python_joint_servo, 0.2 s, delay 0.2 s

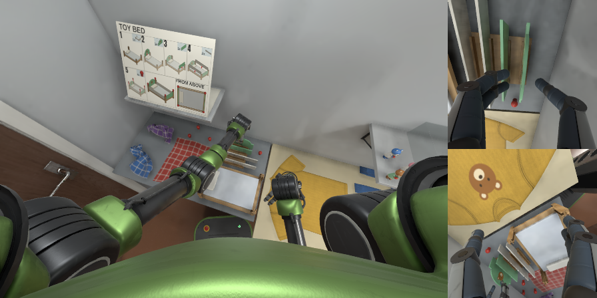R joints -3 -38 141 -31 -77 -129, 268 -265 208, 0 1 -100, -67 74 0, 126, tips 0 -75 146, 12 74 147, -12 74 147. L joints -35 36 45 -13 -43 -160, 624 -140 117, 0 1 -100, 93 -37 0, 42, tips 0 30 146, 12 -29 147, -12 -29 147. Torso joints 730. Base. Camera 97 -5 957, 47 -3 -88, -6 -100 0
right.servo_j([-0.060, -0.671, 2.460, -0.536, -1.339, -2.244])
right.gripper.move(0.126)
right.move_thumb(0.000, -0.075, 0.146)
right.move_index(0.012, 0.074, 0.147)
right.move_middle(-0.012, 0.074, 0.147)
left.servo_j([-0.612, 0.626, 0.793, -0.227, -0.751, -2.795])
left.gripper.move(0.042)
left.move_thumb(0.000, 0.030, 0.146)
left.move_index(0.012, -0.029, 0.147)
left.move_middle(-0.012, -0.029, 0.147)
torso.move(0.730)
base.move(0.000, 0.000, 0.000)

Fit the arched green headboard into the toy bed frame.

right.servo_j([-0.054, -0.668, 2.480, -0.531, -1.355, -2.261])
left.servo_j([-0.612, 0.618, 0.829, -0.220, -0.778, -2.804])
left.move_thumb(0.000, 0.030, 0.145)
left.move_index(0.012, -0.029, 0.146)
left.move_middle(-0.012, -0.029, 0.146)
torso.move(0.694)
